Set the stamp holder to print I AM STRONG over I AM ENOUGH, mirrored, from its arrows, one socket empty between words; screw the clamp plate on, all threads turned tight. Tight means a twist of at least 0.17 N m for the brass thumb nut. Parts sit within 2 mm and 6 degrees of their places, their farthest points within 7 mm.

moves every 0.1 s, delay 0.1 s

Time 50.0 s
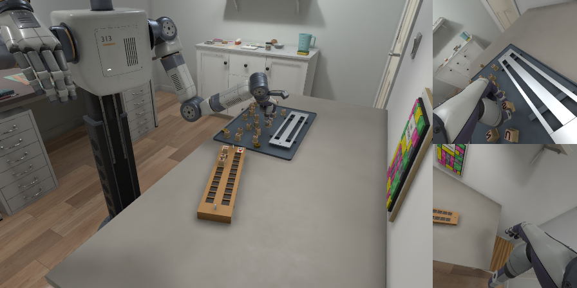C531 R423545378500600500573500431096t515488623i521606624m504606625r487607622l472604602e332536389 L560630522500600500445500416004t515466624i516438625m506456566r490460558l479460553e478620531

hold
Lm500499497r500499499
hold
hold
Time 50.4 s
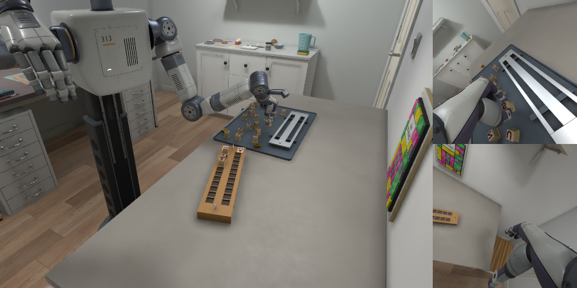C531 R423545378500600500573500431096t515488623i521606624m504606625r487607622l472604602e332536389 L560630522500600500445500416004t515466624i516438625m506455563r490459557l478459551e478620531

L500490500r499499499l500499500
L499480498500501500500
L493474489500505500500
L486474479500508500500
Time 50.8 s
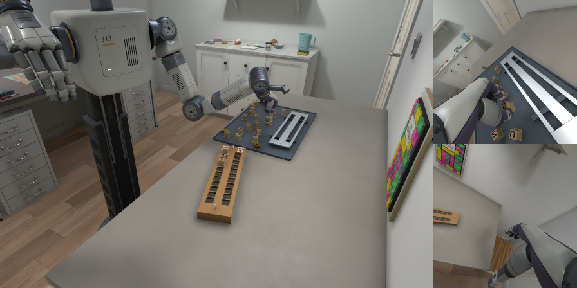C531 R423545378500600500573500431096t515488623i521606624m504606625r487607622l472604602e332536389 L558623520500600500443500418004t515466624i516438625m506455562r490458556l478458551e480619529

L478481466500513500500e490500483
L472490455500517500500
L468497449500519500500
L467499448500520500500
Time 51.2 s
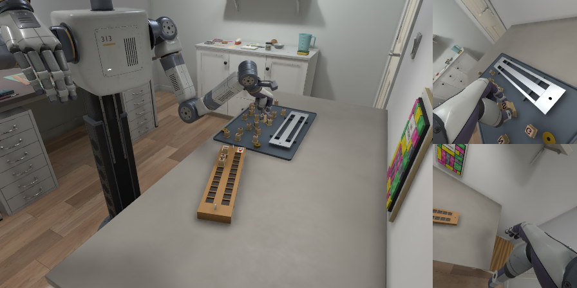C531 R423545378500600500573500431096t515488623i521606624m504606625r487607622l472604602e332536389 L547618502501600500426500433004t515466624i516438625m506455562r490458556l478458551e473619523

L466500448500520501500e484503492
L466501448500520501500e489502495
L466501447500521500500e492500495
L467500447500520500500e495499494
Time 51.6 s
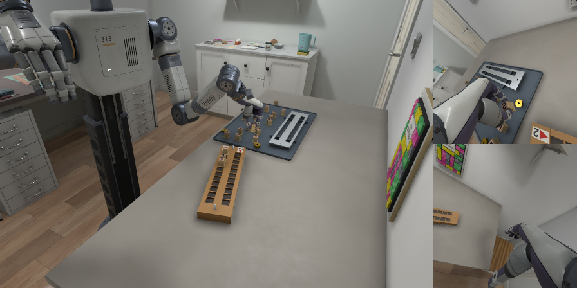C531 R423545378500600500573500431096t515488623i521606624m504606625r487607622l472604602e332536389 L533618480501600501409501459004t515466624i516438625m506455562r490458556l478458551e467620520

L467500447499520501500e499497493
L467500447499520501500e504496493
L467500447499521500500e510494492
L467500448499520500500e517492492
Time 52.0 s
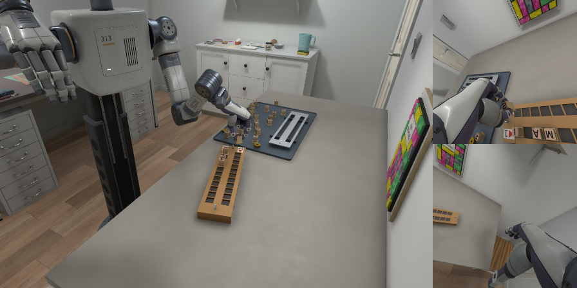C531 R423545378500600500573500431096t515488623i521606624m504606625r487607622l472604602e332536389 L518618457501600500401501488004t515466624i516438625m506455562r490458556l478458551e469618516

L469502450499519501500e520489491
L472506454500518501500e517489490
L478514465500514501500e511493495
L485521476499509501500e502499500
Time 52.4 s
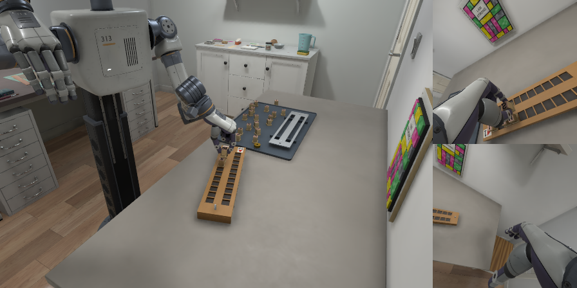C531 R423545378500600500573500431096t515488623i521606624m504606625r487607622l472604602e332536389 L505621438501600501401500513004t515466624i516438625m506455562r490458556l478458551e475614513

L493525488499505501500
L498524496
L500518500
L501510500
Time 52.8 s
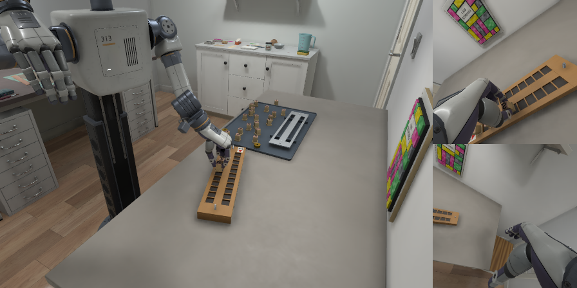C531 R423545378500600500573500431096t515488623i521606624m504606625r487607622l472604602e332536389 L503630435500600500402500518004t515466624i516438625m506455562r490458556l478458551e474616515

hold
L500501500
hold
Lt503483494r500499499
hold
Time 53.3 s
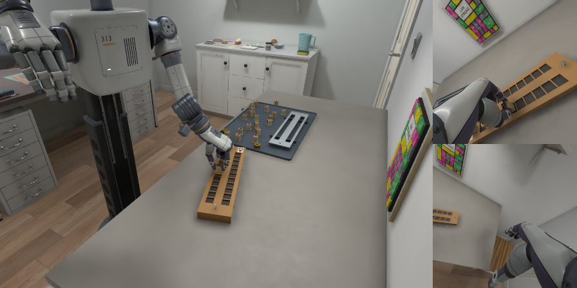C531 R423545378500600500573500431096t515488623i521606624m504606625r487607622l472604602e332536389 L503631434500600500402500518004t515466624i516438625m506455562r490458556l478458551e473616515

hold
L500501500
L500504500
L500506500
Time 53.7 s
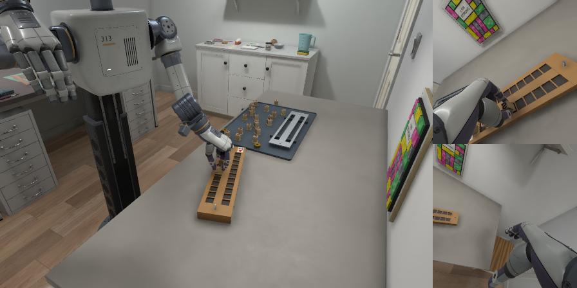C531 R423545378500600500573500431096t515488623i521606624m504606625r487607622l472604602e332536389 L503631434500600500402500518004t516466624i516438625m506455562r490457556l478458551e473616515

L500506500
L500506500
hold
hold
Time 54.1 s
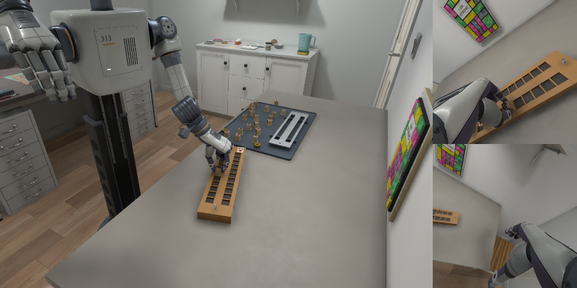C531 R423545378500600500573500431096t515488623i521606624m504606625r487607622l472604602e332536389 L503634434500600500402500518005t516466624i516439625m506455562r490457556l478458551e473617516

hold
Lt501491498i501508498
Lt500501500i500501500
Lt500502500i500498500
Lt500504500i500496500
L500501500t500507500i500493500m500500502r500501502l500501501
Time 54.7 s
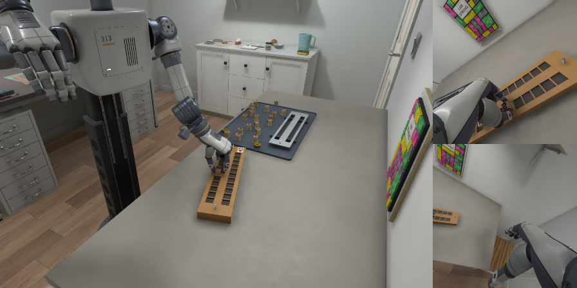C531 R423545378500600500573500431096t515488623i521606624m504606625r487607622l472604602e332536389 L503634434500600500402500518009t516469625i516436625m506455562r490457556l478458551e473617516

Lm500502507r500503503l501502505
Lt499504500i499498500m500502507r500502506l500501503
Lm500501507r500501504l501502504
L500494500m500500502l501502503
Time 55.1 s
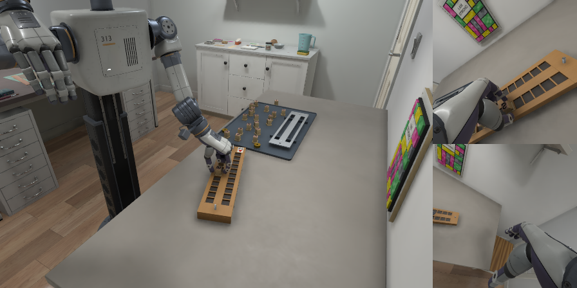C531 R423545378500600500573500431096t515488623i521606624m504606625r487607622l472604602e332536389 L503634434500600500402500518016t515475625i515431625m506457570r490460561l478460555e473617516

L500484500m500500502r500500502l501501503
L501475504m500500502r500500502
L503470512500498500500r500500502l500500502
L508473525500494500500m500500502r500500502
